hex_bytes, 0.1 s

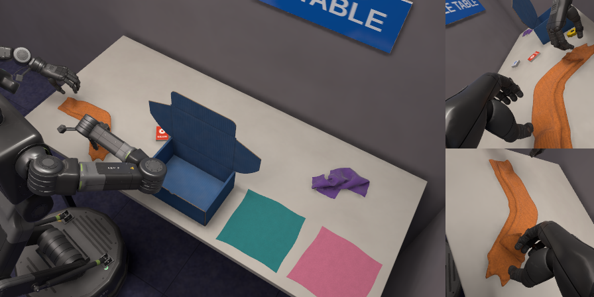R -449 1439 1067, 1 99 -12, -8 12 99, 31, tips 15 24 124, 21 70 125, 4 71 125, -13 71 122, -28 72 109. L -597 1388 1304, 34 94 -6, -92 35 16, 50, tips 15 -14 125, 21 -79 125, 4 -80 125, -12 -80 122, -27 -82 109. Base. Camera 2297, 3 81 59, 100 -4 0

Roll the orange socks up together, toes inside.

8037D78667B78017FEB307FA7E980B800800800800800800800800800800800800801802807800800800796800800800800800800800800800800800800800800800800800800
